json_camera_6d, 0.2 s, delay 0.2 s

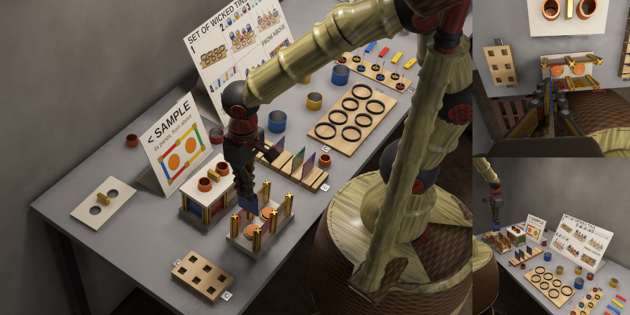R 26 78 1551, 6 71 70, 62 -57 53, 2. Base. Camera 1398, 2 -68 -74
{"arm": {"position": [0.026, 0.078, 1.551], "rotation": [-0.779, -0.407, 0.477, 0.625, -0.572, 0.532], "gripper": 0.002}, "base": [0.000, 0.000, 0.000]}

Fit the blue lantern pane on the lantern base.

{"arm": {"position": [0.021, 0.102, 1.555], "rotation": [-0.799, -0.384, 0.462, 0.598, -0.584, 0.549], "gripper": 0.000}, "base": [0.000, 0.000, 0.000]}
